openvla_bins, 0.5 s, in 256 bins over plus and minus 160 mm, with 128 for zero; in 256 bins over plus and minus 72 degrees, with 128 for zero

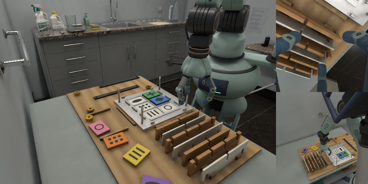R 188 19 629, 1 88 47, 84 -26 47, 76, tips 0 -46 146, 40 23 147, -40 23 147. Base. Camera 446, -1 -89 -46

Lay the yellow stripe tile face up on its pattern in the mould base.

128 128 128 128 128 128 137 128 128 128 128 128 128 128 128 128 140 176 128
